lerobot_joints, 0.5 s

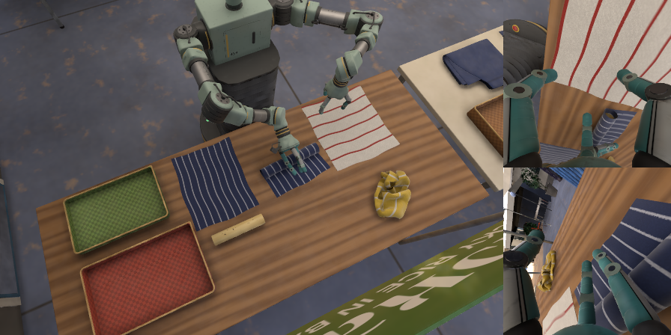R joints 97 6 -124 97 49 -88 -34, 664 3 70, 91 1 -42, -42 -1 -91, 57, tips 0 -76 147, 12 12 155, -15 8 156. L joints 95 52 -85 110 -125 120 68, 463 265 119, 0 0 -100, 65 76 0, 99, tips 0 58 147, 50 -29 147, -50 -29 147. Torso joints 251. Base. Camera 991 -363 1203, -34 16 -93, 41 91 1
{"right_j1.pos": 97.4, "right_j2.pos": 6.1, "right_j3.pos": -124.4, "right_j4.pos": 96.9, "right_j5.pos": 48.9, "right_j6.pos": -87.6, "right_j7.pos": -34.1, "right_grip.pos": 40, "right_thumb_x.pos": 0.0, "right_thumb_y.pos": -76.3, "right_thumb_z.pos": 146.7, "right_index_x.pos": 12.2, "right_index_y.pos": 12.1, "right_index_z.pos": 155.3, "right_middle_x.pos": -14.6, "right_middle_y.pos": 7.9, "right_middle_z.pos": 155.5, "left_j1.pos": 94.8, "left_j2.pos": 51.6, "left_j3.pos": -84.8, "left_j4.pos": 110.0, "left_j5.pos": -125.1, "left_j6.pos": 119.9, "left_j7.pos": 67.8, "left_grip.pos": 70, "left_thumb_x.pos": 0.0, "left_thumb_y.pos": 57.8, "left_thumb_z.pos": 146.8, "left_index_x.pos": 50.2, "left_index_y.pos": -28.6, "left_index_z.pos": 147.0, "left_middle_x.pos": -49.9, "left_middle_y.pos": -28.7, "left_middle_z.pos": 146.7, "t1.pos": 250.8, "forward.pos": 0.0, "left.pos": 0.0, "turn_left.pos": 0.0}

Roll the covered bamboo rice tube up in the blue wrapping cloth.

{"right_j1.pos": 98.3, "right_j2.pos": 6.7, "right_j3.pos": -123.5, "right_j4.pos": 100.4, "right_j5.pos": 50.8, "right_j6.pos": -91.1, "right_j7.pos": -32.6, "right_grip.pos": 40, "right_thumb_x.pos": 0.0, "right_thumb_y.pos": -75.8, "right_thumb_z.pos": 146.9, "right_index_x.pos": 12.4, "right_index_y.pos": 12.4, "right_index_z.pos": 155.4, "right_middle_x.pos": -14.9, "right_middle_y.pos": 8.2, "right_middle_z.pos": 155.6, "left_j1.pos": 94.6, "left_j2.pos": 51.6, "left_j3.pos": -84.8, "left_j4.pos": 110.0, "left_j5.pos": -125.2, "left_j6.pos": 119.7, "left_j7.pos": 67.9, "left_grip.pos": 70, "left_thumb_x.pos": 0.0, "left_thumb_y.pos": 58.0, "left_thumb_z.pos": 146.8, "left_index_x.pos": 50.6, "left_index_y.pos": -28.7, "left_index_z.pos": 147.0, "left_middle_x.pos": -50.3, "left_middle_y.pos": -28.8, "left_middle_z.pos": 146.7, "t1.pos": 252.2, "forward.pos": 0.1, "left.pos": 0.0, "turn_left.pos": 0.0}
